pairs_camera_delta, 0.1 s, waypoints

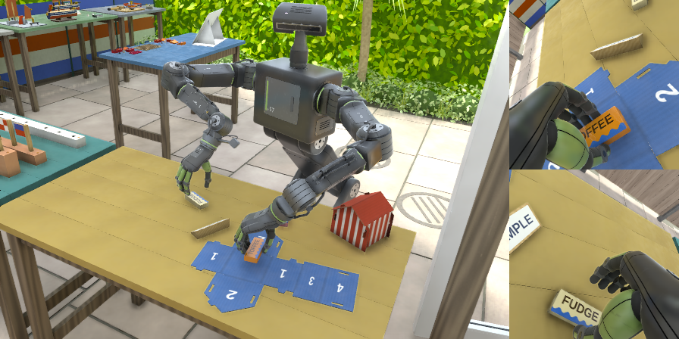R -189 59 1427, -4 89 46, -76 27 -59, 59, tips 15 10 124, 21 84 125, 4 84 125, -12 85 122, -27 87 109. L 5 208 1170, -4 89 46, 94 19 -27, 32, tips 15 -24 124, 21 -71 125, 4 -71 125, -13 -70 122, -28 -68 109. Base. Camera 1578, 5 -89 -46

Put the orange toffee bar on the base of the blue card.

R: position x=+0 y=-1 z=+0 rotation rx=+0.0 ry=+0.0 rz=+0.0 grip=+1 thumb thumb_x=+0 thumb_y=+0 thumb_z=+0 index index_x=+0 index_y=+0 index_z=+0 middle middle_x=+0 middle_y=+0 middle_z=+0 ring ring_x=+0 ring_y=+0 ring_z=+0 little little_x=+0 little_y=+0 little_z=+0 | L: position x=+1 y=+5 z=-8 rotation rx=-0.3 ry=-0.1 rz=-0.1 grip=-14 thumb thumb_x=+0 thumb_y=-13 thumb_z=-3 index index_x=+0 index_y=+7 index_z=-1 middle middle_x=+0 middle_y=+2 middle_z=-1 ring ring_x=+0 ring_y=+3 ring_z=-1 little little_x=+0 little_y=+0 little_z=+0
